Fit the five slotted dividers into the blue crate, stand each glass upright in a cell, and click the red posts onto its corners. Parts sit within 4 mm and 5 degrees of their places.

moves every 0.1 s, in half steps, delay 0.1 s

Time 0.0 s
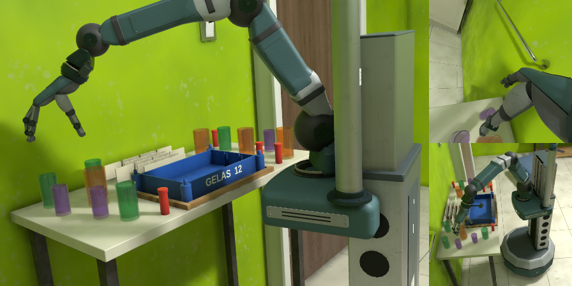C512 R402547518500600501400500494096t515488623i521606624m504606625e519483527

hold
R500496500
R500484500e500484500
R500470500e500468500
R500458500e500458500
R500448500e502456501
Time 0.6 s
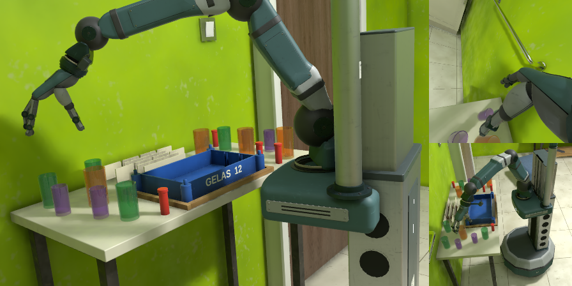C512 R402541518500600501400500494096t515488623i521606624m504606625e519478527

R500448500e502456501
R502452501e502458501
R500462500e500460500
R500460500e500460500
R500460500e500460500
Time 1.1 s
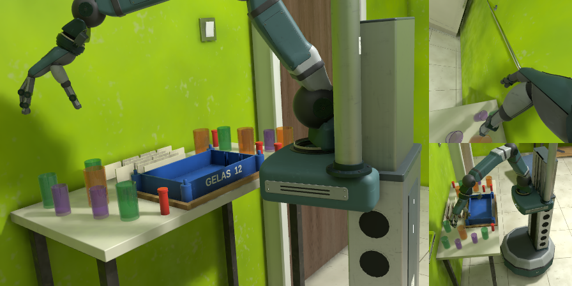C512 R402528518500600501400500494096t515488623i521606624m504606625e519466527

R500460500e500460500
R500460500e500460500
R500462500e500460500
R500466500e500460500
R500478500e498464499
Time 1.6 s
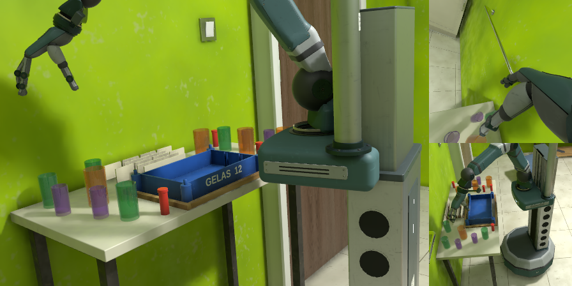C512 R402518518500600501400500494096t515488623i521606624m504606625e519456527

hold
hold
hold
hold
hold
hold
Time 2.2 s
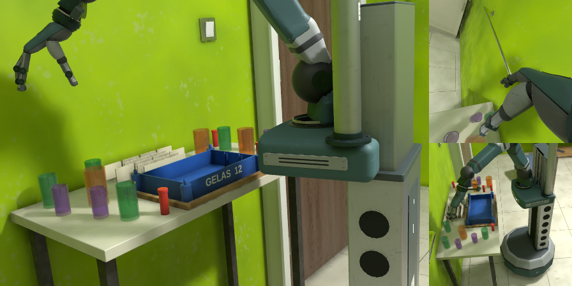C512 R402517518500600501400500494096t515488623i521606624m504606625e519453527

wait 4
R505512470500494500500t500506501i500494501m500493500
R509526435500488500500t500512501i500488501m500488500
R511534412500484500500i500486501m500488500
R515536406500482500500t500513500i500488500m500488500
R520536403500482500500t500512500i500489500m500488500
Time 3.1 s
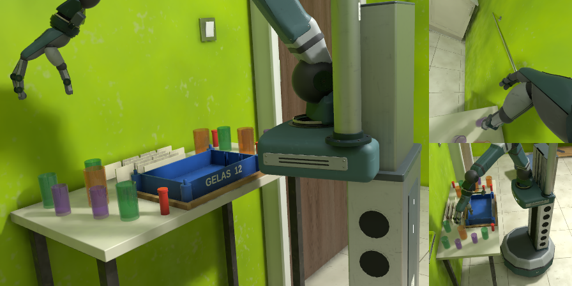C512 R404523504500600501401500485079t515499624i521593626m504595625e518454523

R525536403500482500500t500513500i500489500m500488500
R529538404498484499500t500513500i500489500m500488500
R532538405498484499500t500512500i500489500m500488500
R539536406500482500500t500510500i500488500m500488500
R543536407500482500500t500509500i500487500m500488500
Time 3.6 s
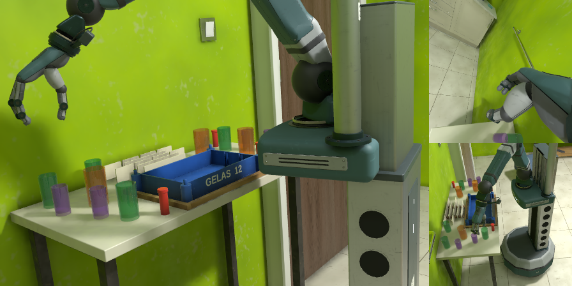C512 R412533479500600501405500469044t515517624i521576626m504576625e519454516

R544536409500482500500t500509500i500487500m500488500
R547538411500482500500t500510500i500494500m500489500
R553536413498482499500t500510500i500494500m500494500
R557534414498482499500t500504499i500495499m500498499
R560534418498482499500t502519494i499484495m500493497
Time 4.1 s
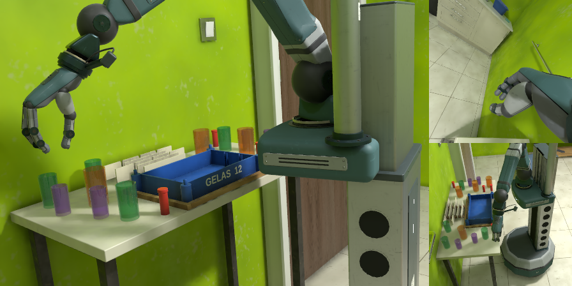C512 R425543456500600501411500454016t515531624i521562626m504561626e521455509

R561536420498482499500t500505498i500495498m500497499
R566536424500482500500t501516494i499491496m500494498
R570534425500482500500t500496502i500504502m500501501
R573534429498482499500t501506498i500497499m500498499
R576536432498482499500t499491504i501507503m500504502
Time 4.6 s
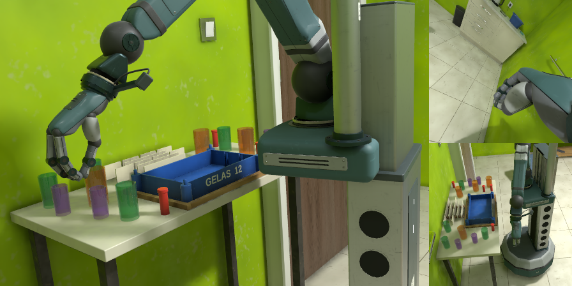C512 R440551438500600500420500441000t516542621i520553623m504556623e523456504

R579534435500482500500i501506502
R580532440500482500500t499492503
R569528451500484500500
R556520463500488500500
R533512480
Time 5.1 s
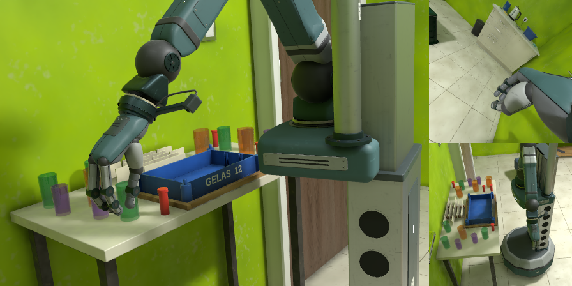C512 R461561422500600500431500427011t515534625i521560626m504560625e527456496

hold
R503500497
R501498498500500500500
hold
hold
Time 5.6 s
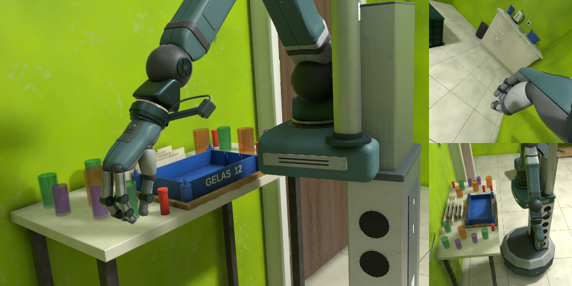C512 R463562420500600500433500426011t515533625i521560626m504560625e528456496

B500500498
B499500493
B497500486
B495500478
B494500471
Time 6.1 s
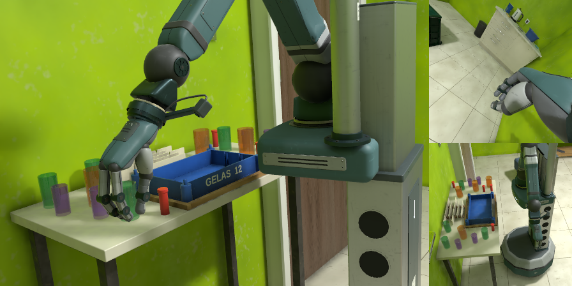C512 R461562423500600500430500429011t515533625i521560626m504560625e528456497

R499500502 B493500464
B492500457
B491500451
B489501445
B488501439
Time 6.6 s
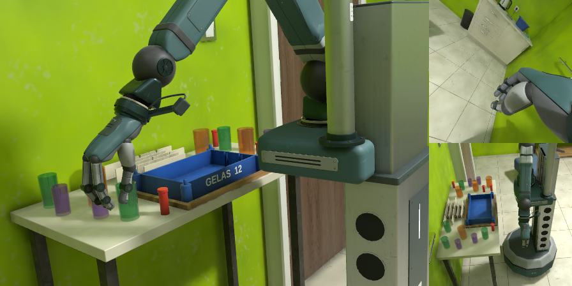C512 R451562438500600500420500440011t515533625i521560626m504560625e528456501

B487501434
R500500502 B487501431
B486501427
B485501423
B484501420
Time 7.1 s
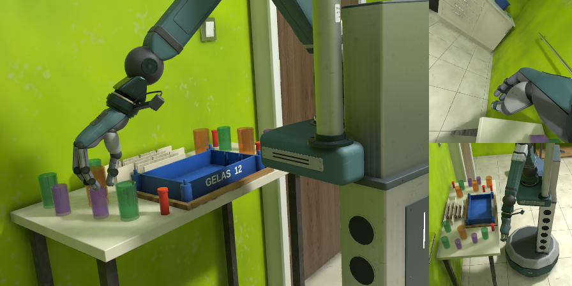C512 R439562468500600500407500462011t515533625i521560626m504560625e529456508

B484501417
B484501416
B484501416
B483502415
R501498502 B483502416
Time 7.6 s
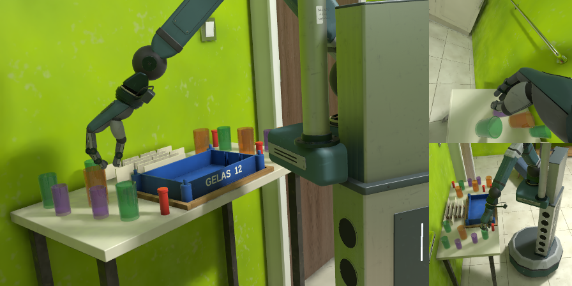C512 R436562509500600500400500496011t515533625i521560626m504560625e535456517

B484501418
B485501420
B485501421
R500500500 B485501424
B486501428
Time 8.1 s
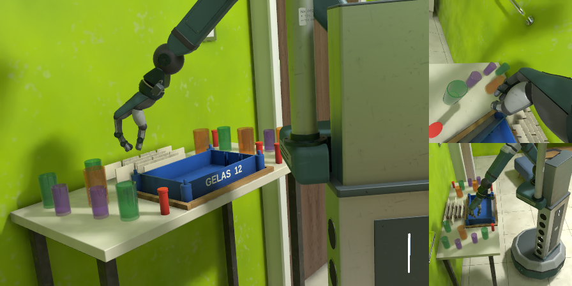C512 R444562541500600500403500523011t515533625i521560626m504560625e541456522

B487501432
B488501438
B489501443
B490501449
R500500500 B491501455
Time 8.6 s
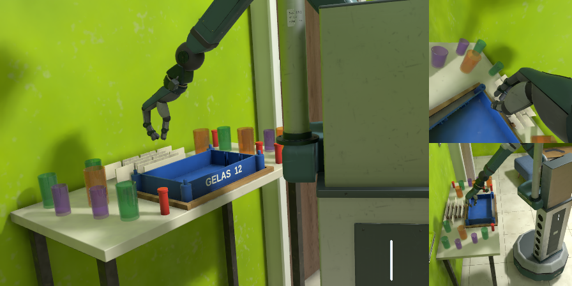C512 R459562568500600500412500547011t515533625i521560626m504560625e548456525

B492501462
B494501469
R500500500 B495501476
R500500500 B497500483
R499500497 B498500490
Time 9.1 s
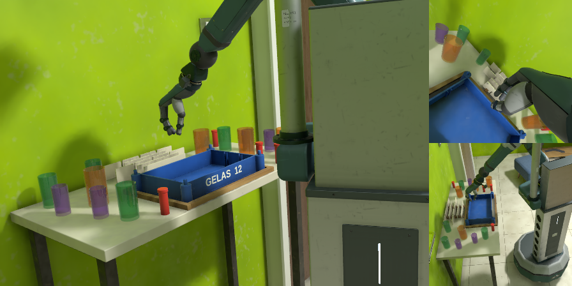C512 R466562578500600500417500556011t515533625i521560626m504560625e551456526

hold
hold
hold
hold
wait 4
R488486519502502501500t500501500i500499500m500499500
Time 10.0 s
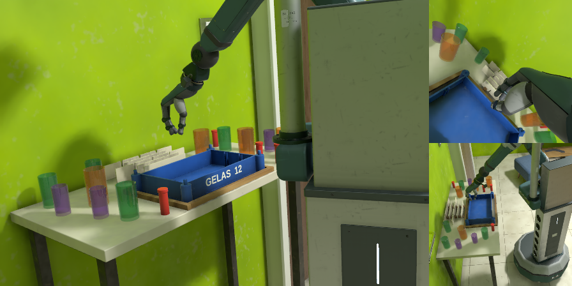C512 R467562579500600500418500557011t515533625i521560626m504560625e551456526

R475474543501504503500
R464480564503506504500
R454492578502508505500
R450500582503508506500
R451504585503506506500
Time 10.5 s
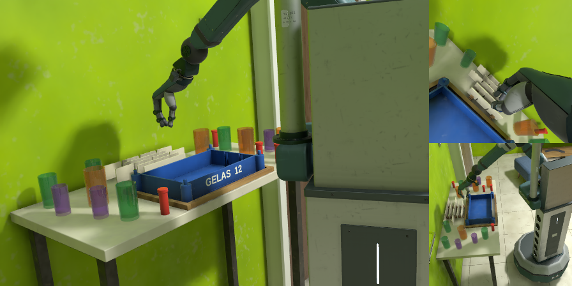C512 R456558595497600502421497561010t515534625i521559626m504559625e545464533

R453512584505506507500
R456524579505506507500
R463548566
R471572550503504504500
R484590530
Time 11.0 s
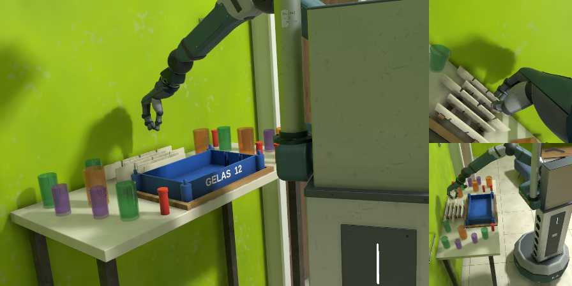C512 R445568614493600504424492565010t515534625i521559626m504559625e534480545

R493592512
R499580502
R500560500
R503534499500500500500
hold
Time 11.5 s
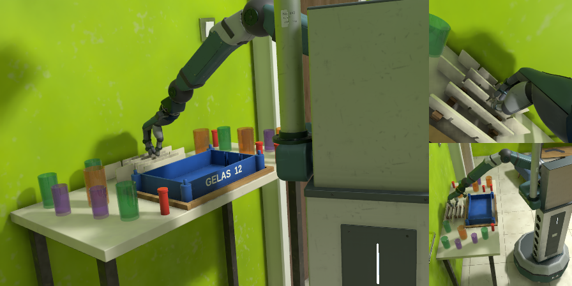C512 R444586616493600505425491565010t515534625i521559626m504559625e530490549

hold
hold
hold
R502512505
R503522511503500499500t500506500i500494500m500495500
R502518508
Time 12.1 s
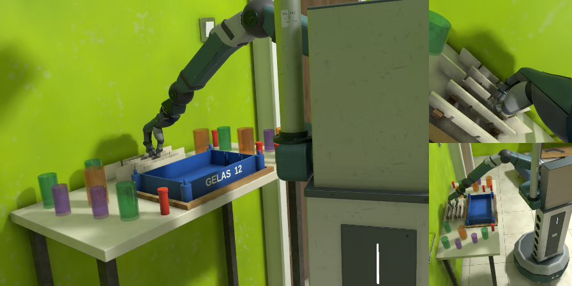C512 R445588616493600505425491565009t515534625i521559626m504559625e530492550

Rt500506500i500493500m500495500
R503498499500500500500t500504500m500495500
Rt501508498i499494498m500498499
R500500500t502515494i499490495m500496497
Rt502521491i499487494m500495496
